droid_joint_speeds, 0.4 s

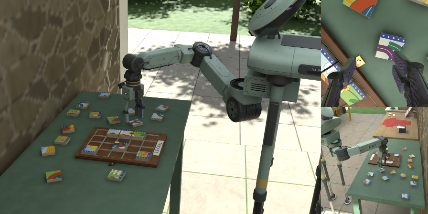R joints 48 111 -83 105 -68 90 82, 693 68 898, 0 1 -100, -40 -92 -1, 63. Torso joints 573. Base. Camera 56 1573 1676, 29 -86 -41, -94 -33 2

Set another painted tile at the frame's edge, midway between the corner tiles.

[0.15, -0.15, 0.05, 0.02, -0.13, 0.09, 0.37, 0.47, -0.001, 0.000, 0.000, 0.000]
